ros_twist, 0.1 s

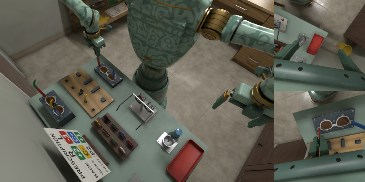R 329 -226 142, 1 0 -100, 22 97 1, 6. L 398 434 310, 0 0 -100, 0 100 0, 110. Base. Camera 736 235 759, -45 -22 -86, -53 85 6

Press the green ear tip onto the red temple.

right_twist: {linear: {x: 0.001, y: -0.005, z: -0.024}, angular: {x: 0.00, y: 0.00, z: 0.00}}
right_gripper: {position: 0.000}
left_twist: {linear: {x: 0.000, y: 0.000, z: 0.000}, angular: {x: 0.00, y: 0.00, z: 0.00}}
left_gripper: {position: 0.110}
cmd_vel: {linear: {x: 0.000, y: 0.000}, angular: {z: 0.00}}
